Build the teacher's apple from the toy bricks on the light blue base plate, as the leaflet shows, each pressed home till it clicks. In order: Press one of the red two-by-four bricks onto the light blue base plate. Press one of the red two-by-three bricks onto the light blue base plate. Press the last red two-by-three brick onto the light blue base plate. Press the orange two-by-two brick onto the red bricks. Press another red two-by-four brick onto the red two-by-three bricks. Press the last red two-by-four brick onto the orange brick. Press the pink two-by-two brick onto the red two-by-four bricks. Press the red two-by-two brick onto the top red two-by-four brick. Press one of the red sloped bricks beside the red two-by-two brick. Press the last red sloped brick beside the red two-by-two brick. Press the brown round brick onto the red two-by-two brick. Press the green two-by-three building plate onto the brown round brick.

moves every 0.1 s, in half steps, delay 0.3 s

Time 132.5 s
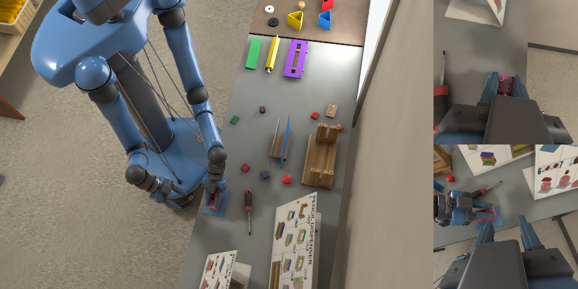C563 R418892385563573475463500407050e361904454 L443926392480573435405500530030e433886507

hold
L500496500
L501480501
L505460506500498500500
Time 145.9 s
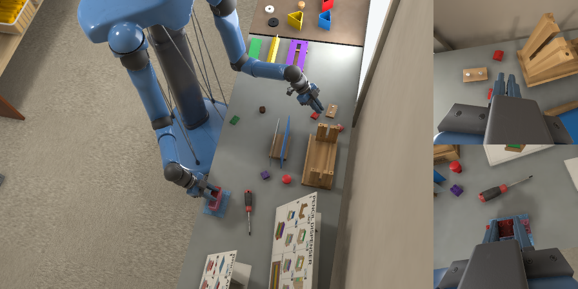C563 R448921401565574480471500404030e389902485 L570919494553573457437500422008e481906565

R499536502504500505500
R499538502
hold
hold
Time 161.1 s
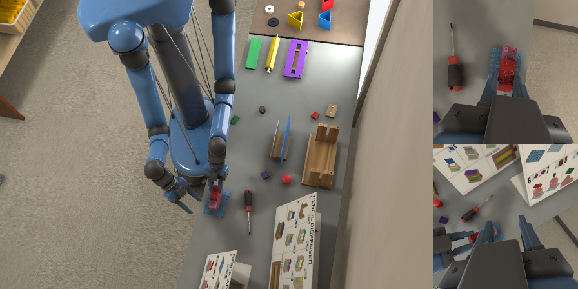C563 R431891380555573459440499420050e389894467 L448922407486587452404500528030e464883513

L501550503510500498500
L501556503
L501554503
L500548504510500498500
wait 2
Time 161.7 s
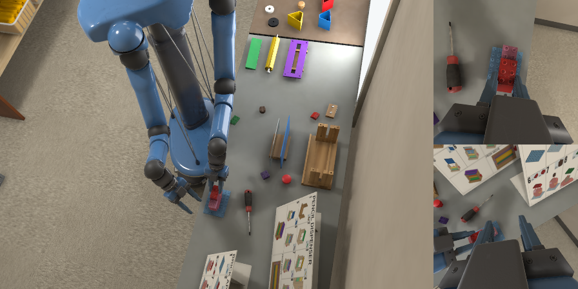C563 R431891380555573459440499420050e389894467 L448923407486587453404500529031e464883512

L501520503504500500500
L501504503502500501511
L499502502
R500498500
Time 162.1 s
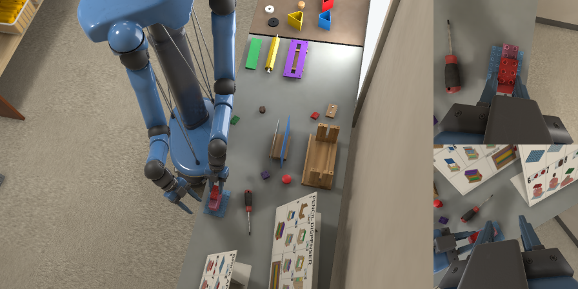C563 R431891379555573459440499420050e389894467 L448925407486587453404500529031e464883512

L501500503500500500500
hold
L500500500
L500498500
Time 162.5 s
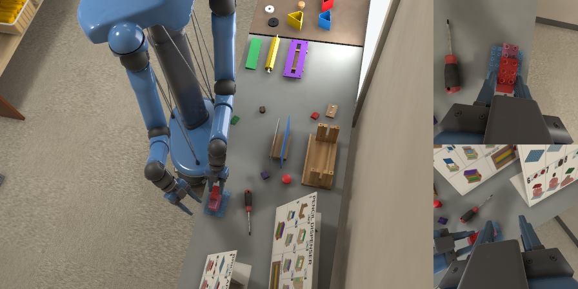C563 R431891379555573459440500420050e389894467 L448925407486588454404500529042e464884513

L500480500
L505458503500498500500
L528444515496492500500
L558440528493486501508
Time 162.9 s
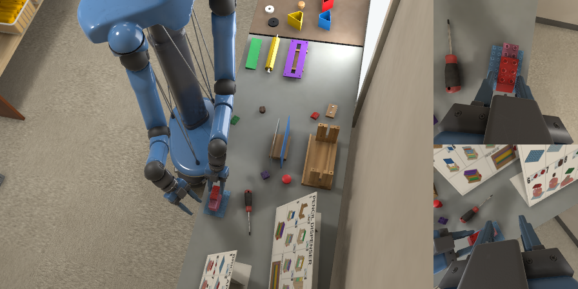C563 R431891379555573459440500420050e389894467 L448924407486588454404500529042e464884513

L577446538491480500500
L589452542488478501500
L592456544488478501500
L592458544490476502500
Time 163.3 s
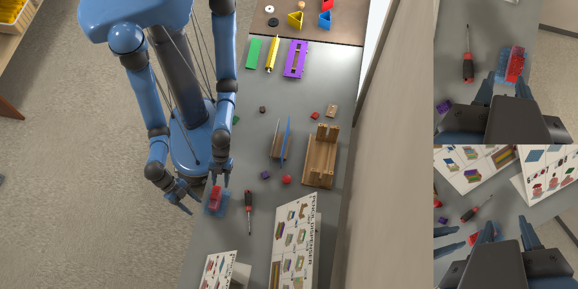C563 R431891379555573459440500420050e389894467 L456912411490585449402501521042e467886516

L591460546491476500500
L593460547491476500500
L596460546491476500500
L596462546493476501500
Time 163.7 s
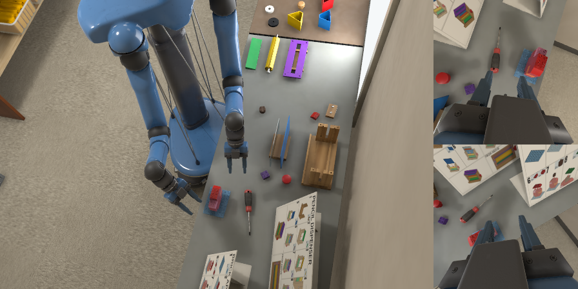C563 R431891379555573459441500420050e389894467 L476902421498581441400501504050e473893524

L593462547493476501500
L593462547493476501500
L593460547496476500500
L595462548496476500500
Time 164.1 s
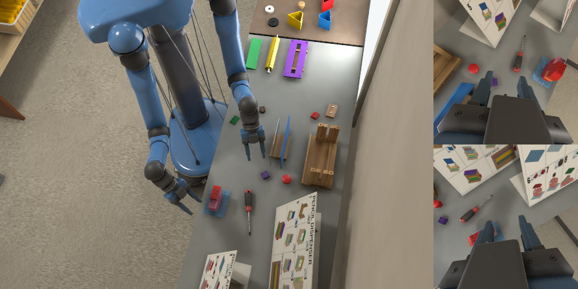C563 R431891379555573459440500420050e389894467 L497894431509577437401500486050e478896530

L595462548496476498500
L593464547498476499500
L592464549498476499500
L592464549498476499500
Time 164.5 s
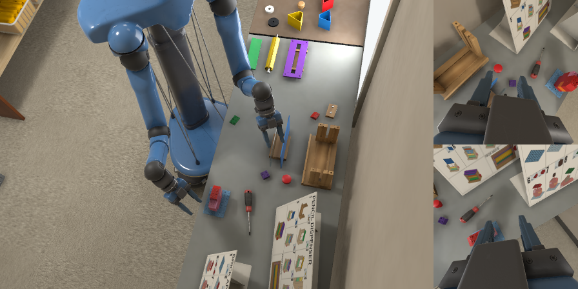C563 R431891379555573459440500420050e389894467 L518885441520574436405499468050e485896533

L585470545501478498500
L574474539501482498500
L557482530501486498500
L539490521501490498500
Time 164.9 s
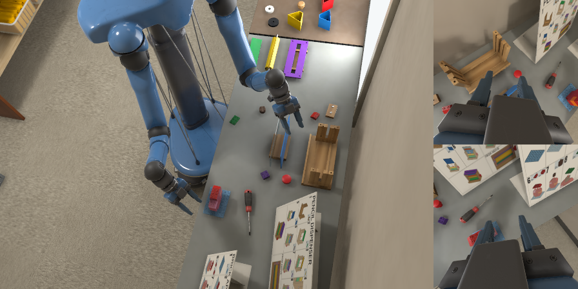C563 R431891379555573459440500420050e389894467 L538877452532573440412499452050e492895533

L519496510
hold
hold
hold
